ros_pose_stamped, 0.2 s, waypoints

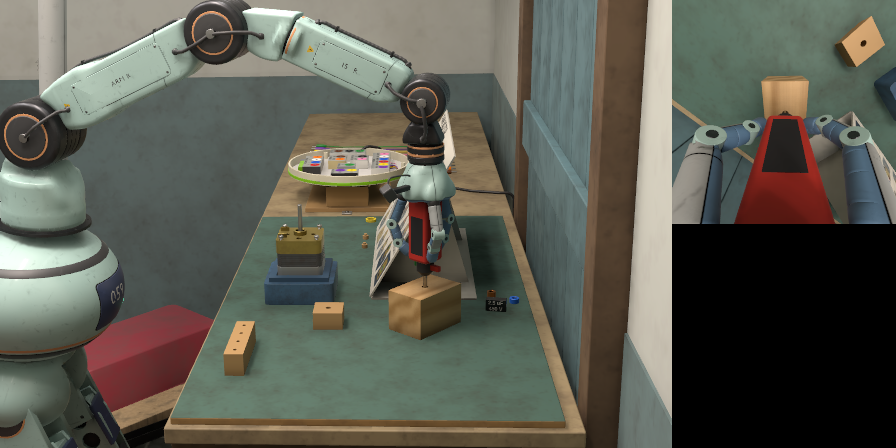R 646 -97 149, 1 0 -100, -31 95 0, 39, tips 0 -28 145, 25 16 146, -21 12 145. Base. Camera 614 -1718 693, -7 95 -29, 100 6 -2
pose: {position: {x: 0.6464, y: -0.0970, z: 0.1486}, orientation: {x: -0.155, y: 0.988, z: -0.001, w: 0.003}}
gripper: {position: 0.0388}
thumb: {thumb_x: 0.0000, thumb_y: -0.0280, thumb_z: 0.1453}
index: {index_x: 0.0253, index_y: 0.0161, index_z: 0.1455}
middle: {middle_x: -0.0211, middle_y: 0.0118, middle_z: 0.1453}
base: {forward: 0.0000, left: 0.0000, turn_left: 0.000}

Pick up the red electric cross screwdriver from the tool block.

pose: {position: {x: 0.6454, y: -0.0971, z: 0.1606}, orientation: {x: -0.155, y: 0.988, z: -0.001, w: 0.003}}
gripper: {position: 0.0238}
thumb: {thumb_x: 0.0000, thumb_y: 0.0129, thumb_z: 0.1182}
index: {index_x: -0.0223, index_y: -0.0130, index_z: 0.1014}
middle: {middle_x: 0.0239, middle_y: -0.0132, middle_z: 0.1013}
base: {forward: 0.0000, left: 0.0001, turn_left: 0.000}
